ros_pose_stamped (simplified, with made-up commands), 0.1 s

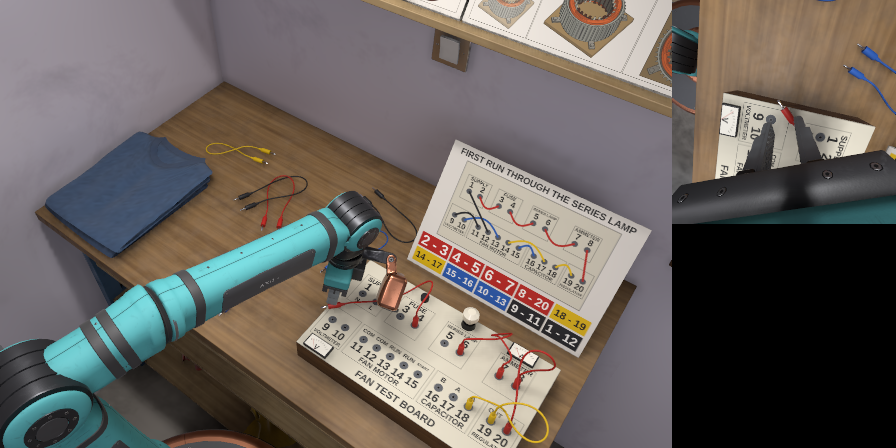R 375 -286 118, 2 15 -99, 99 -11 0, 27. Camera -350 -359 1153, 66 6 -75, 9 -100 -1
pose: {position: {x: 0.3752, y: -0.2856, z: 0.1185}, orientation: {x: -0.744, y: -0.664, z: -0.057, w: 0.049}}
gripper: {position: 0.0267}

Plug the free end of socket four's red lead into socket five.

pose: {position: {x: 0.3760, y: -0.2863, z: 0.1164}, orientation: {x: -0.736, y: -0.671, z: -0.064, w: 0.058}}
